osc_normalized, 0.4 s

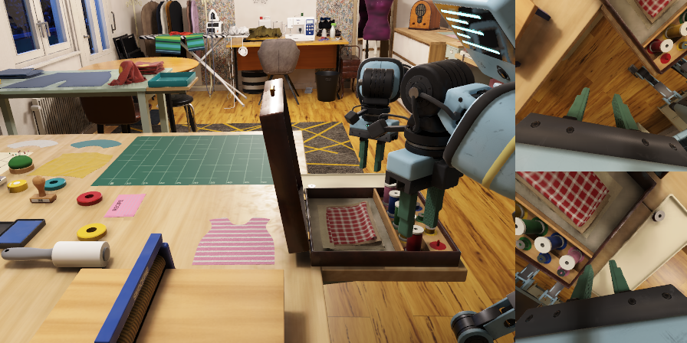R 443 -150 91, 4 10 -99, 80 -60 -3, 30. L 455 300 182, 0 -1 -100, -84 -54 0, 42. Base. Camera 652 885 523, 7 -91 -40, -100 -6 -3

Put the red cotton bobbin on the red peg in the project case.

[0.173, -0.102, 0.000, 0.033, -0.028, 0.424, 0.46, 0.000, 0.000, 0.000, 0.000, 0.000, 0.000, 0.23, 0.000, 0.000, 0.000]
